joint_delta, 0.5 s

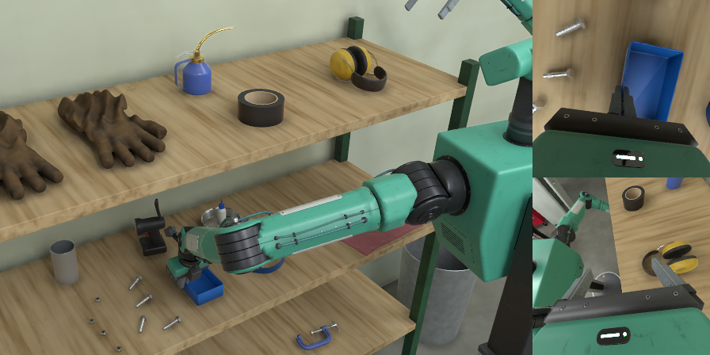R joints 117 30 -69 77 -39 90 -30, 523 -49 1626, -18 71 -68, 98 18 -7, 110. L joints 23 81 -55 86 -106 39 22, 499 661 909, 34 8 -94, 21 -98 0, 2. Torso joints 810. Camera -849 1052 2085, 78 -37 -51, -40 -91 4

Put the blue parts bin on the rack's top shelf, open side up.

L512544516544525530502501
